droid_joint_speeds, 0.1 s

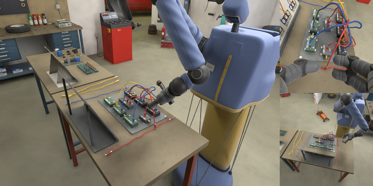R joints 131 -4 -128 113 -84 39 -2, 578 -75 231, -11 -65 -75, -99 1 13, 24, tips 0 -24 159, 15 22 160, -15 22 160. Torso joints 691. Base. Camera 1197 581 830, -52 -68 -51, -80 60 1

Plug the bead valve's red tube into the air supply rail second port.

[-0.39, -0.42, -0.28, -0.12, 0.04, 0.00, 0.80, 0.84, 0.000, 0.000, 0.000, 0.000, 0.000, 0.000, 0.000, 0.000, 0.000, -0.001, 0.000, 0.000, 0.00]
